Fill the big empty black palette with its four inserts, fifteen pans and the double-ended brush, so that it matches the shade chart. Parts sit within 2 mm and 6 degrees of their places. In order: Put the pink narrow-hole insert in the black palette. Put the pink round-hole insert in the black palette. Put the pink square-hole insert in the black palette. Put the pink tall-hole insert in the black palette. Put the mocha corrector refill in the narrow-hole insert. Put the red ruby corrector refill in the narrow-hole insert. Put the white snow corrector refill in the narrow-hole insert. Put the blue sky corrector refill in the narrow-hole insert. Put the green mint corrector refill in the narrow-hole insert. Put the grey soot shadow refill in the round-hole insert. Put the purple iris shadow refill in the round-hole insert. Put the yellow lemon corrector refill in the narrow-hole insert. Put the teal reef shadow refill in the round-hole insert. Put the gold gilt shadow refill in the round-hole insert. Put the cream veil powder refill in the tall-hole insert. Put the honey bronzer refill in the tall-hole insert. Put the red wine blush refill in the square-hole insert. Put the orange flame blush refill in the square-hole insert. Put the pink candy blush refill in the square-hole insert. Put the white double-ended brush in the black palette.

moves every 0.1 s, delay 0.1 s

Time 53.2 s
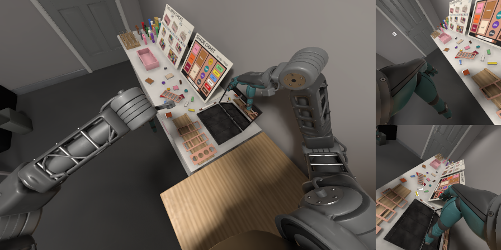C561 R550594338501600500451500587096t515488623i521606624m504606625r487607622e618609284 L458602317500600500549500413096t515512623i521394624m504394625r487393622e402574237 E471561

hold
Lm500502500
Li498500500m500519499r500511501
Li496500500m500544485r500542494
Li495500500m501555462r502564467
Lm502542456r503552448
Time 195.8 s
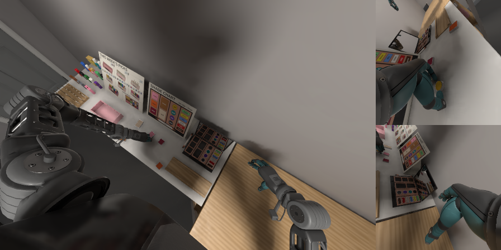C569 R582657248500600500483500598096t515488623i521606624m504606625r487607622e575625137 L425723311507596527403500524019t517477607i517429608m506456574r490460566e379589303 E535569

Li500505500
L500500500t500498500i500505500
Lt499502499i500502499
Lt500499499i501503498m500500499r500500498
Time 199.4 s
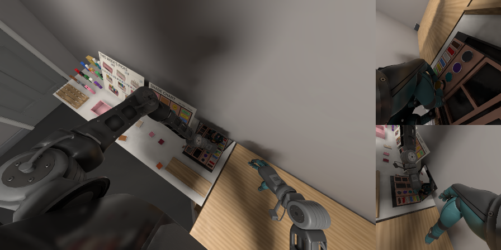C569 R582657248500600500483500598096t515488623i521606624m504606625r487607622e575625137 L543718295523590536417499555012t518472606i518435608m507455562r490457555e459605315 E535569

hold
hold
L501504501499500500500
L501507501
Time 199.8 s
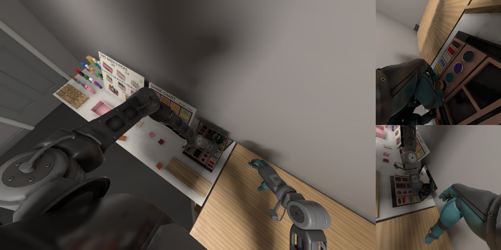C569 R582657248500600500483500598096t515488623i521606624m504606625r487607622e575625137 L543719296523590536417499556012t518472606i518435608m507455562r490457555e458605314 E535569

L501507501499500501500
L500505500
L499503499
L498502496499500500500
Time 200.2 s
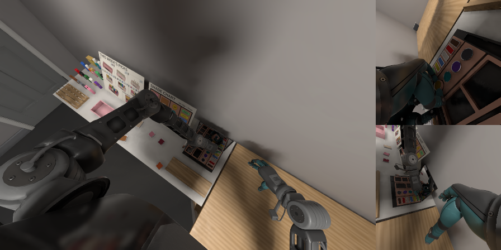C569 R582657248500600500482500598096t515488623i521606624m504606625r487607622e575625137 L543721296523591536417499556012t518472606i518435608m507455562r490457555e459607313 E535569

L498502497496500502500
L499503499493500505500t500496498i501505498
L500503501494500505500t500499500i500502500
Lt500501500i500499500
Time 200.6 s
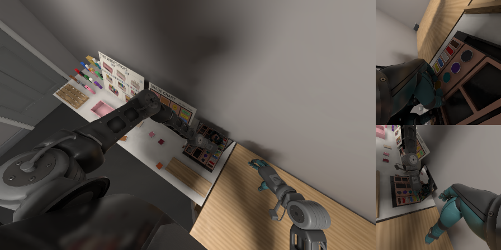C569 R582657248500600500483500598096t515488623i521606624m504606625r487607622e575625137 L543721295519593530417499556012t518472606i518435607m507455562r490457555e461605313 E535569

Lt500503500i500497501
Lt500504500i500496501
hold
hold
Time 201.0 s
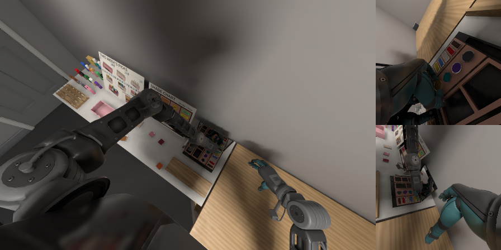C569 R582657248500600500483500598096t515488623i521606624m504606625r487607622e575625137 L543721295518594529417499556016t518475606i518434607m507455562r490457555e461605313 E535569

Li499496501
L499501499t500501500i499496502
L500496499i499496502
L500492499i499496502e505489504
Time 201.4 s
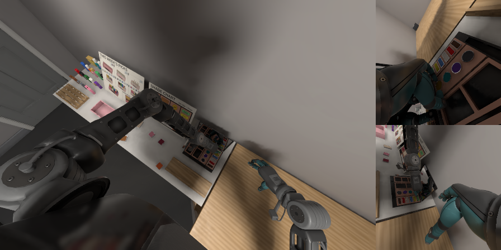C569 R582657248500600500483500598096t515488623i521606624m504606625r487607622e575625137 L542721295518594529417499556018t518476606i517431608m507455562r490457555e461605314 E535569

L500493500t500499500m500500501r500500501e505490504
Li500500499m500501505r500501505e503495502
Li500502499m500501506r500501506
Lt499500500m500500506r500501505
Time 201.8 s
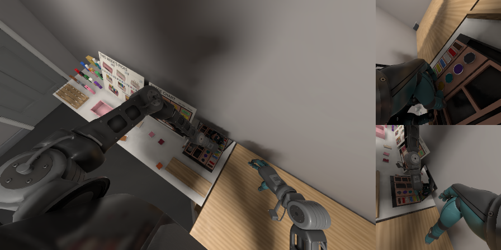C569 R582657248500600500482500598096t515488623i521606624m504606625r487607622e575625137 L542719295518594529417499556018t518476606i517429608m507456567r490458559e463602315 E535569

Lm500500506r500501505
L493497500t498509501i499492500m500500505r500501504
L480493501499500501500m500501504r500501504e488489510
L462490505497499501500e473485517
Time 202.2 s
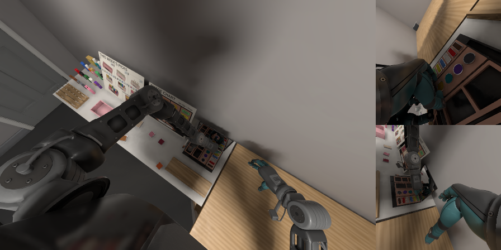C569 R582657248500600500482500598096t515488623i521606624m504606625r487607622e575625137 L539718295518594529417499556027t516482607i516424608m507456573r490459565e461600316 E535569

L447490510496499502500t500502500e456485520
L437491514496499502500
L435493517496499503500
L436495520496499503500
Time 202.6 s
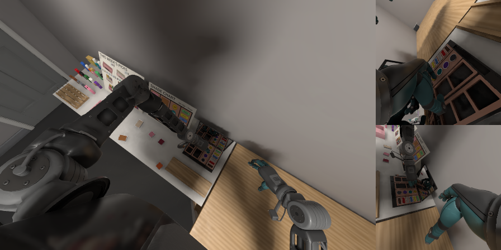C569 R582657248500600500482500598096t515488623i521606624m504606625r487607622e575625137 L520714299515596525416500554030t516484607i516422608m507457574r490460566e441595324 E535569

L436497521495499502500
L436498522495499502500
L436500523495499503500
L438500524496499502500
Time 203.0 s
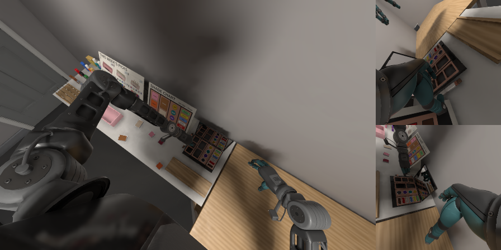C569 R582657248500600500482500598096t515488623i521606624m504606625r487607622e575625137 L491713308511598518415500553029t516484607i516422608m507457574r490460566e413594322 E535569

L437502524496499502500
L436503524496498503500e453497478
L439503526496499502500e466494483
L440503526496499502500e471495483
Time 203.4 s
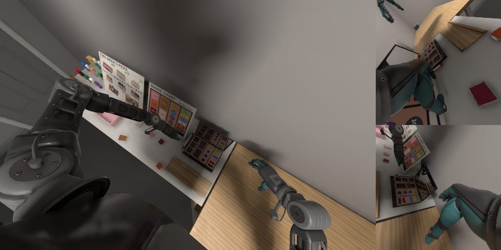C569 R582657248500600500483500598096t515488623i521606624m504606625r487607622e575624137 L465714318508599513414500552029t516484607i516422608m507457574r490460566e393593313 E535569

L438505526496499502500
L438506526496498503500
L438506527496498502500
L438507526496499502500e490506489
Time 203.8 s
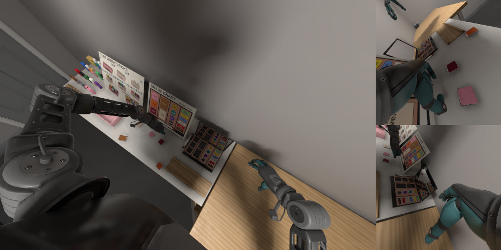C569 R582657248500600500483500598096t515488623i521606624m504606625r487607622e575625137 L443716327505600508414500550029t516484607i516422608m507457574r490460566e385593307 E535569

L439508526496499503500e493513488
L443509524496499503500e498518489
L450509521496499502500e503520491
L460508516e505519493
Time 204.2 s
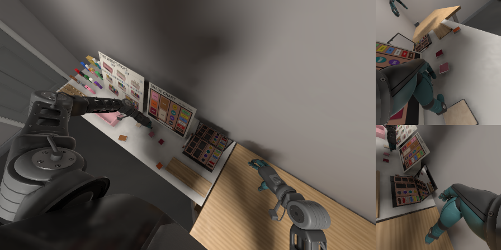C569 R582657248500600500483500598096t515488623i521606624m504606625r487607622e575625137 L417719338502600502413501549029t516484607i516422608m507457574r490460566e384599303 E535569

L472507510498500502500e506516495
L484505506e505510496
L494503503
hold
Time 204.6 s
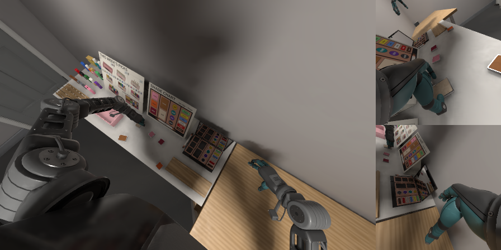C569 R582657248500600500482500598096t515488623i521606624m504606625r487607622e575625137 L409721340500600499413500549029t516484607i516422608m507457574r490460566e386604302 E535569

hold
hold
hold
L499504501
L498508501
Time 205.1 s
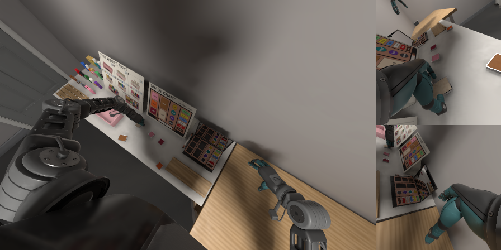C569 R582657248500600500482500598096t515488623i521606624m504606625r487607622e575625137 L409722341500600500413500549029t516484607i516422608m507457574r490460566e386604302 E535569

L499509500
L500506500t501497499i501505500
L500503500t501496499
Lt501494500i501505500
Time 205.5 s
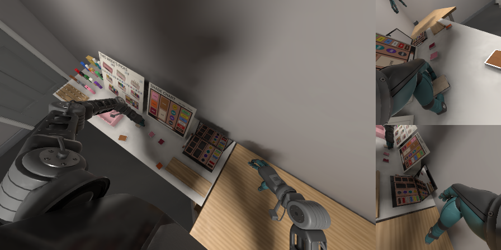C569 R582657248500600500482500598096t515488623i521606624m504606625r487607622e575625137 L409724341500600500413500549025t516481606i517426608m507457574r490460566e389607301 E535569

Li500505500
Lt500499500i500502500
Lt500498499i501504499m500500498r500500498
Lt500495498i501506497m500500497r500500497
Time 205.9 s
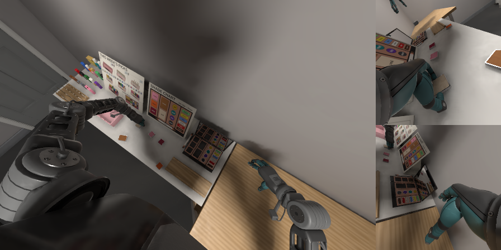C569 R582657248500600500483500598096t515488623i521606624m504606625r487607622e575625137 L409724341500600500413500549024t516481607i517427608m507457573r490459565e389607301 E535569

Li501506498m500500497
L500499500t500494498i500506498m500500497r500500497
L500494500i501507499m500500497r500500497
L502489499t500494499m500500497
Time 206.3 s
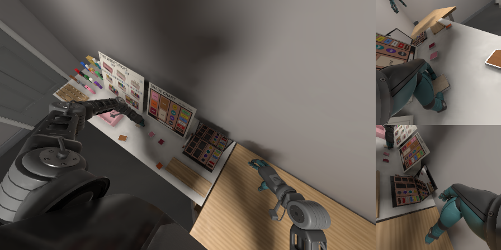C569 R582657248500600500483500598096t515488623i521606624m504606625r487607622e575625137 L409723340500600500413500549023t516480606i517427607m507457569r490459562e388606301 E535569

L512487494501500500500i501507498m500500497r500500497
L526489487
L543491478501501500500m500500497r500499497
L555491473501501500500
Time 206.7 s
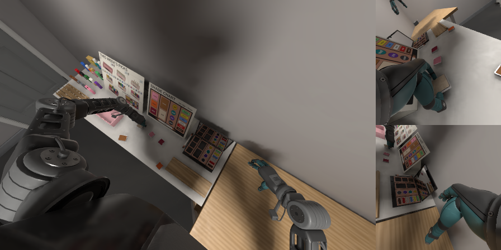C569 R582657248500600500482500598096t515488623i521606624m504606625r487607622e575625137 L421719334499600501413499550023t516480607i517427608m507457566r490459558e383600301 E535569

L561492470502501500500
L562493469502501500500m500499498r500499498
L561495469
L562495470501501500500e512505508
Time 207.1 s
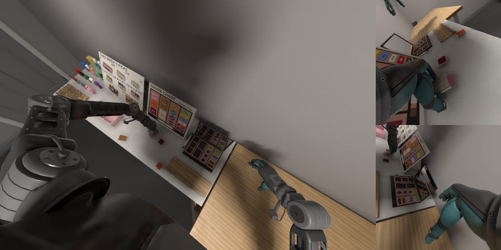C569 R582657248500600500482500598096t515488623i521606624m504606625r487607622e575625137 L445716322499600504414497551023t516480607i517427608m507456563r490458556e382598302 E535569

L562497470502502500500e517508511
L562497470502502500500
L561498469502501501500
L561498469
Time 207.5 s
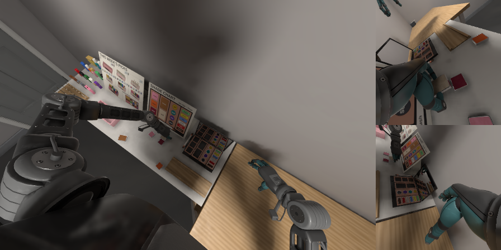C569 R582657248500600500482500598096t515488623i521606624m504606625r487607622e575625137 L470715310498600507415495552023t516480607i517427608m507456563r490458556e390602306 E535569

L562499469502501500500
L562501469
L562502469502501500500
L561502470502501501500e544523503
